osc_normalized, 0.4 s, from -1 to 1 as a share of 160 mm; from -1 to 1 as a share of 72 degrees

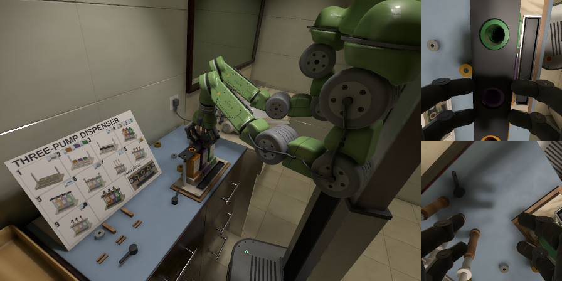R 448 -295 184, 0 0 -100, -58 81 0, 60, tips 18 -38 146, 18 38 146, -18 38 146, -18 -38 147. L 454 -67 179, 10 -3 -99, -96 27 -10, 35, tips 18 26 131, 18 -25 130, -18 -25 130, -18 26 130. Base. Camera 287 656 650, 15 -84 -52, -97 -22 8

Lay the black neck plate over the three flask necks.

[0.005, -0.004, -0.003, 0.000, 0.000, 0.000, 0.05, 0.000, 0.000, 0.000, 0.000, 0.000, 0.000, 0.000, 0.000, 0.000, 0.000, 0.000, 0.000, -0.016, 0.004, -0.014, 0.016, 0.058, 0.000, 0.67, 0.000, 0.000, 0.000, 0.000, 0.000, 0.000, 0.000, 0.000, 0.000, 0.000, 0.000, 0.000, 0.000, 0.000, 0.000]
